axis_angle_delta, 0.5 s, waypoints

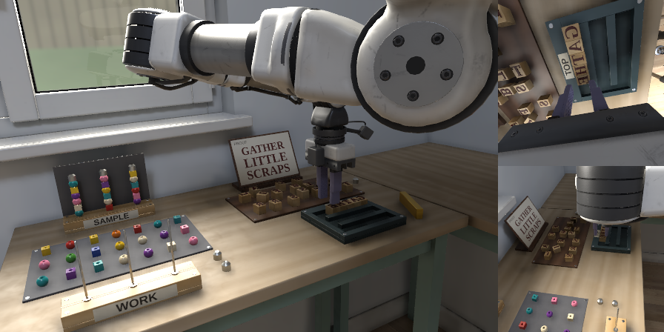R 524 -308 47, 1 0 -100, -94 35 0, 31. Base. Camera 129 339 336, 67 -69 -27, -72 -69 -6

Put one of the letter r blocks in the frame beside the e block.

position: 9.8 3.8 0.3; rotation: -0.01 0.04 1.00 3.3; gripper: 3.8
base: -0.1 0.0 0.0
